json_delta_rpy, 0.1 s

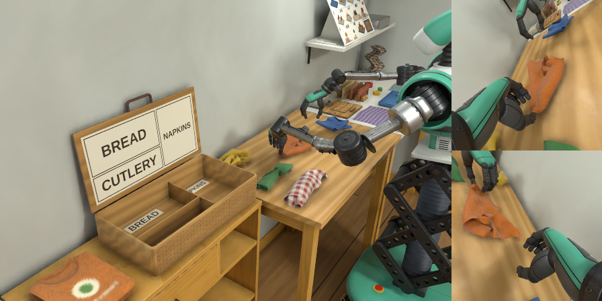R 586 -94 895, 1 1 -100, 83 56 2, 42, tips 15 18 124, 21 76 126, 4 76 125, -12 76 122, -28 78 109. L 585 201 841, 10 -16 -98, -51 84 -19, 31, tips 15 -24 124, 21 -70 125, 4 -69 125, -12 -68 121, -27 -70 109. Base. Camera -218 1688 1712, 53 -71 -46, -80 -59 0

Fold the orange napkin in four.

{"right": {"position": {"x": 7.3, "y": 8.1, "z": -3.4}, "rotation": {"roll": 0.1, "pitch": -0.1, "yaw": -1.3}}, "left": {"position": {"x": 0.1, "y": 0.1, "z": 1.2}, "rotation": {"roll": 0.2, "pitch": 0.1, "yaw": 0.5}}}
